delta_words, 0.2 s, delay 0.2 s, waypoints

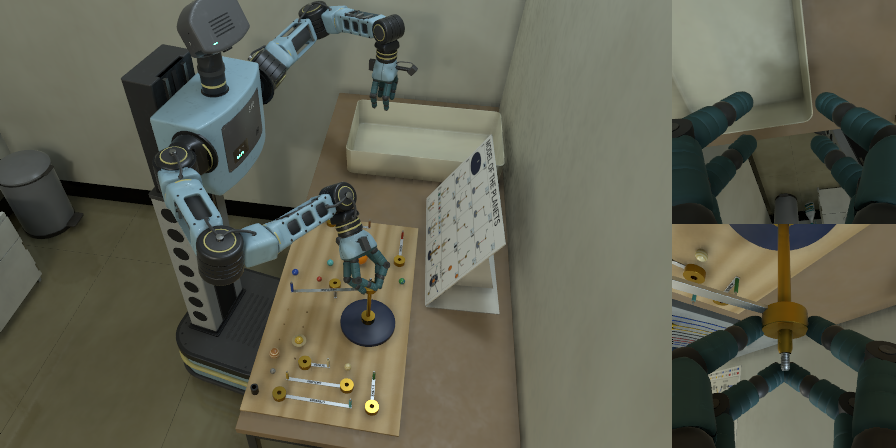R 84 1002 788, 38 74 -55, 83 -1 56, 25, tips 19 -20 130, 19 21 130, -19 5 125, -19 -5 125. L 140 903 1416, 0 100 0, -34 0 -94, 43, tips 19 30 131, 19 -29 131, -19 -29 131, -19 29 131. Base. Camera 1175, 0 71 70, 100 0 0

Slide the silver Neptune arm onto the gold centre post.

R down 90 tipaway 0 close 14t499526488i499461477m500479486r500521486 L away 1 open 1t500500500i500500501m500500501r500500501 B500500500
